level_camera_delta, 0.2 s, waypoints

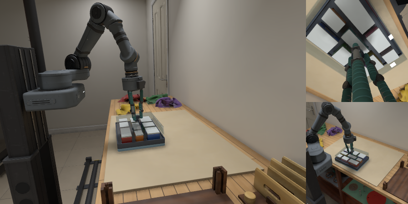R -93 281 896, 6 100 -2, -97 5 -23, 33. Base. Camera 396, -1 23 97, 100 3 0

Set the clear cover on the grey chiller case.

R496502504500500500492 B500500500
